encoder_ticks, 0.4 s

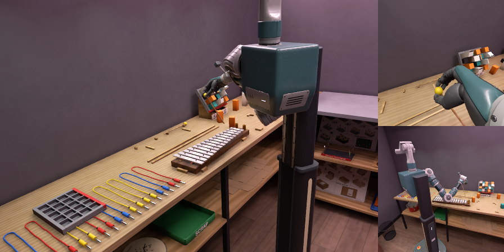R joints -36 12 107 105 60 -70 27, -26 -677 258, 62 -17 -77, -17 -98 8, 17, tips 16 29 124, 24 61 125, 6 60 125, -10 43 56, -22 41 51. Torso joints 800. Base. Camera 667 838 670, -33 -88 -34, -92 38 -6
1637,2184,3262,3240,2728,1253,2354,17,16,29,124,24,61,125,6,60,125,-10,43,56,-22,41,51,800,0,0,2048

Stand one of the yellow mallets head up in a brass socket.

1591,2172,3407,3135,2863,1222,2372,2,16,37,122,23,58,125,6,55,123,-10,42,56,-22,41,51,800,0,0,2048
